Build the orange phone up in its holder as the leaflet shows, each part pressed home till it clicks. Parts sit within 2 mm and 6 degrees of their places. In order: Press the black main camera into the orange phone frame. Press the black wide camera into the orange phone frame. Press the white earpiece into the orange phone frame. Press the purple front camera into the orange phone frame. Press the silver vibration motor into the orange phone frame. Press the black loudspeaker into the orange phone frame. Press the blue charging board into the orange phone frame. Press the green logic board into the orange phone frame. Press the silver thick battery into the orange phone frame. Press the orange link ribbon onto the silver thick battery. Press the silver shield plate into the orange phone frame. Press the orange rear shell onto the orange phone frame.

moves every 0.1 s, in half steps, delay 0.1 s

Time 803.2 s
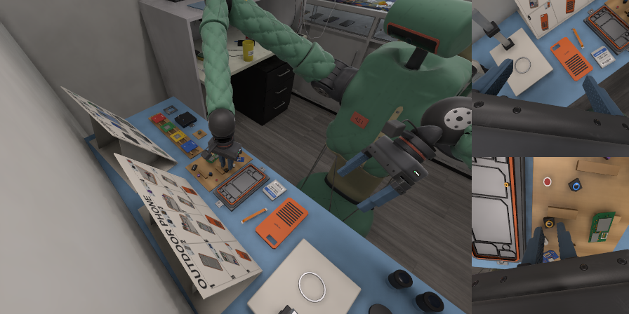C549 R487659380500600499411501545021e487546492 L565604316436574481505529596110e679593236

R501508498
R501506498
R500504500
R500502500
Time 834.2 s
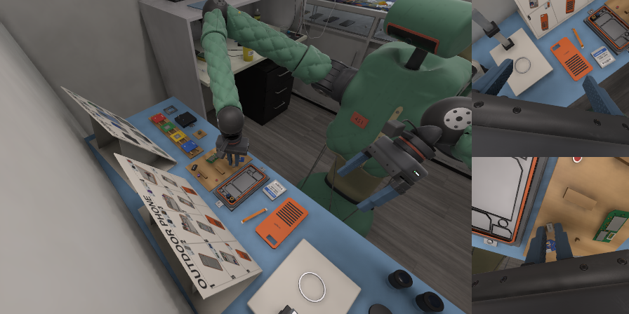C549 R494660384500600499402500519014e481562502 L565604316436574481505529596110e679593236

R502504504
R503504503
R502502501
R502502501
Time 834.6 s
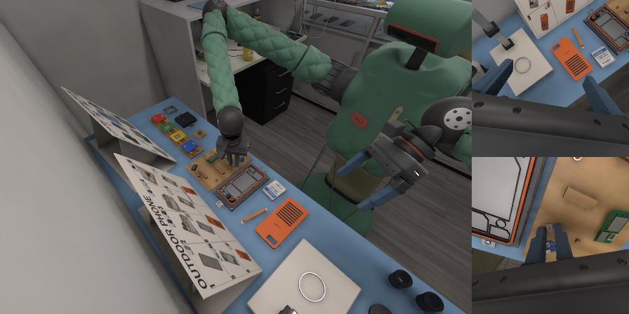C549 R494661384500600499402500519014e481563502 L565604316436574481505529596110e679593236

hold
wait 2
R502498501500500500497
hold
hold
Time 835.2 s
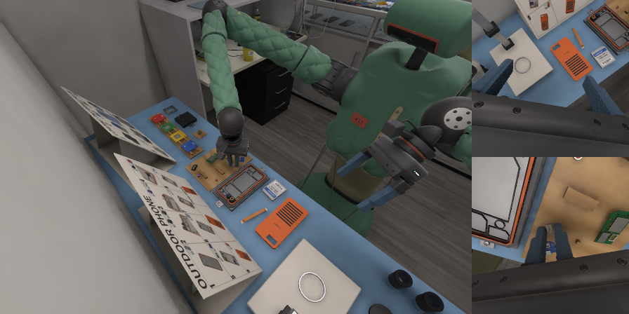C549 R493662384500600499402500519014e481563502 L565604316436574481505529596110e679593236

R502496501500502500497
hold
hold
hold
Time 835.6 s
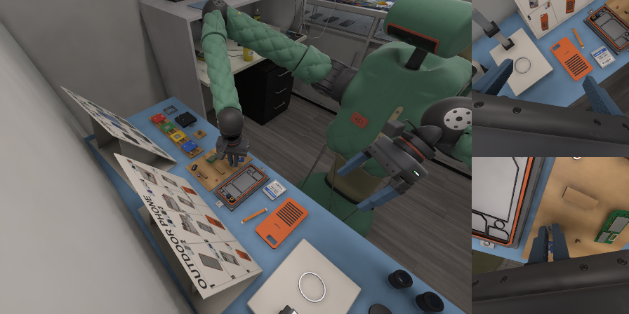C549 R493662384500600499402501520009e481563502 L565604316436574481505529596110e679593236

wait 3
R503494500
R503490500500498500500
R503484500500496500500
R503480497500494500500
R501474493499486502500
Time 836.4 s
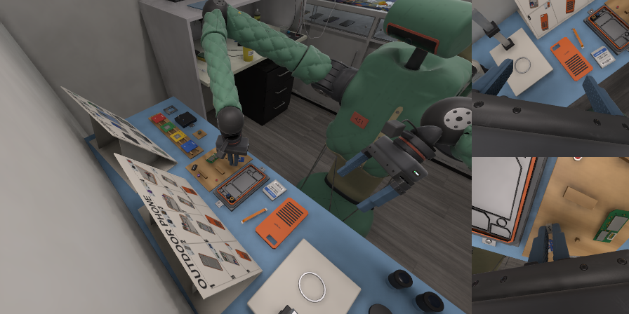C549 R494660384501600499402501518009e481562502 L565604316436574481505529596110e679593236

R497470487499478502500
R493470477500472500500
R491474467500470500500e490496461
R493480461500468500500e488496454
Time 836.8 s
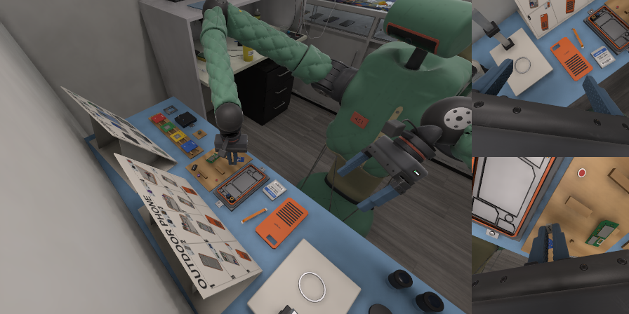C549 R492654380501600499400501502009e482560500 L565604316436574481505529596110e679593236

R493482458500468500500e488496449
R491484454500470500500e487496443
R489488450499470502500e487498440
R491494451499470502500e487502440
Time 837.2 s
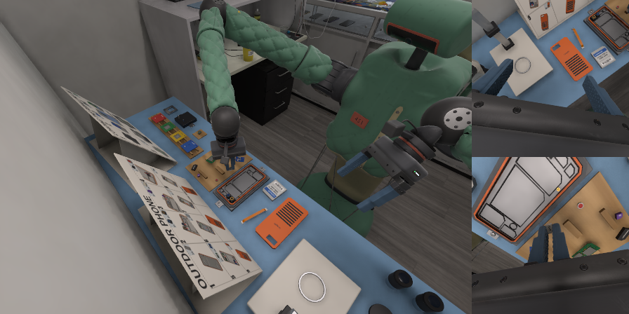C549 R490651371501600500402501479009e480559492 L565604316436574481505529596110e679593236

R489498453500470500500
R489500453500468500500
R491500454499468502500
R491502457499468502500
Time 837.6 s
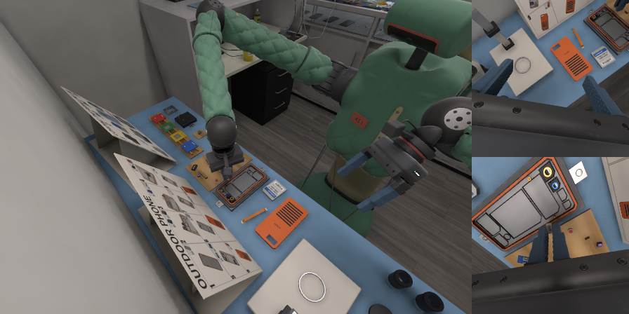C549 R487652360501600500409501458009e478559482 L565604316436574481505529596110e679593236

R492506462500470500500
R491510467500470500500
R493514474500472500500
R495516483497478500500
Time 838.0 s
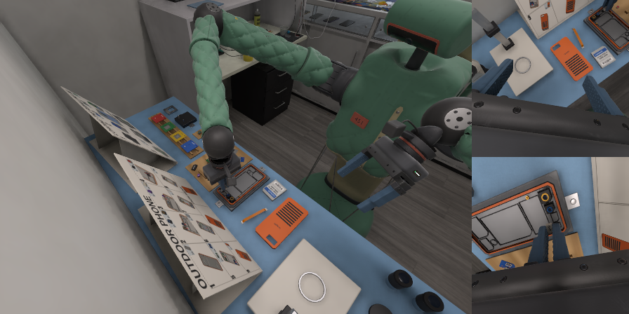C549 R485654352501600500421501439009e477560473 L565604316436574481505529596110e679593236

R499516492497486500500
R500514497e490522484
R498508499500498500500
R500502500
